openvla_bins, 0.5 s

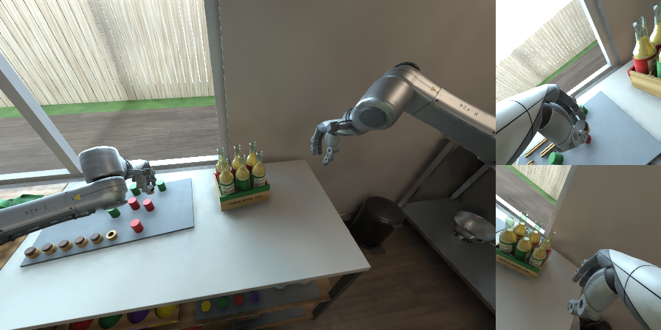R 226 -29 582, 0 76 65, -17 -64 75, 35, tips 14 25 134, 26 76 136, 7 77 135, -11 44 71. L -348 77 666, -1 74 67, 17 66 -73, 18, tips 16 -33 134, 27 -66 136, 7 -68 136, -11 -47 60. Base. Camera 1487, 0 -76 -65

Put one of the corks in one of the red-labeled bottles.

128 128 128 128 128 128 86 128 128 128 128 128 128 128 128 128 128 128 128 207 72 135 128 146 143 8 128 128 128 128 128 128 128 128 128 128 128 128 128 128 128
